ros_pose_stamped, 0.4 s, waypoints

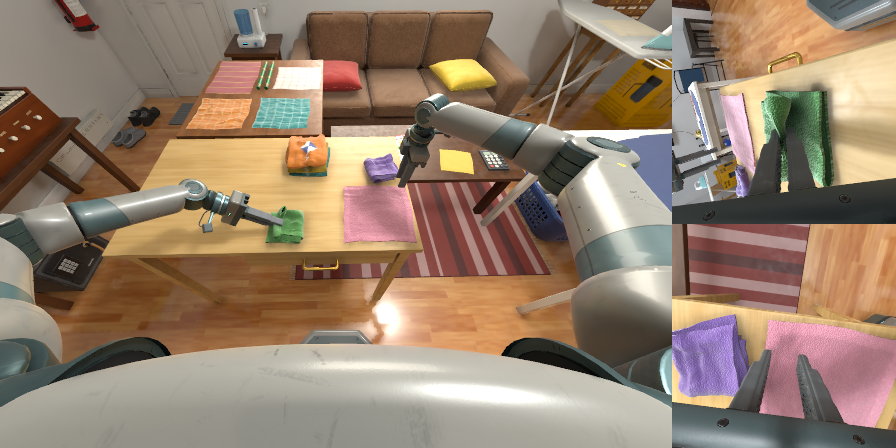R 699 -236 839, 0 7 -100, -100 -1 0, 36. L 534 197 800, 0 -82 -57, 0 57 -82, 8. Base. Head 0 57. Camera 126 1 1439, 54 0 -84, 0 -100 0
right_pose: {position: {x: 0.6987, y: -0.2359, z: 0.8387}, orientation: {x: -0.708, y: 0.705, z: 0.026, w: 0.024}}
right_gripper: {position: 0.0356}
left_pose: {position: {x: 0.5343, y: 0.1967, z: 0.7998}, orientation: {x: 0.000, y: -0.887, z: 0.461, w: 0.002}}
left_gripper: {position: 0.0077}
base: {forward: 0.0000, left: 0.0000, turn_left: 0.000}
head: {pan: 0.001, tilt: 1.001}

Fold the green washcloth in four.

right_pose: {position: {x: 0.6986, y: -0.2358, z: 0.8388}, orientation: {x: -0.708, y: 0.705, z: 0.027, w: 0.025}}
left_pose: {position: {x: 0.5342, y: 0.1946, z: 0.8029}, orientation: {x: 0.000, y: -0.887, z: 0.461, w: 0.002}}
left_gripper: {position: 0.0227}
head: {pan: 0.001, tilt: 0.998}
